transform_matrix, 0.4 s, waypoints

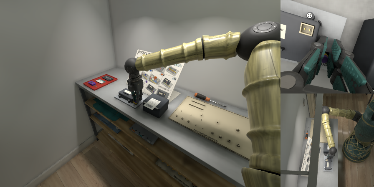R 743 -106 46, 9 -11 -99, -77 -64 0, 12. Base. Camera 135 -16 492, 82 -14 -55, -17 -98 0
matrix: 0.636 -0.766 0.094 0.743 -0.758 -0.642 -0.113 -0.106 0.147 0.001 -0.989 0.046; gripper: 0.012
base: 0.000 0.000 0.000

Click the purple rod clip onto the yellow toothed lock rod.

matrix: 0.639 -0.766 0.070 0.743 -0.757 -0.642 -0.120 -0.105 0.137 0.023 -0.990 0.047; gripper: 0.000
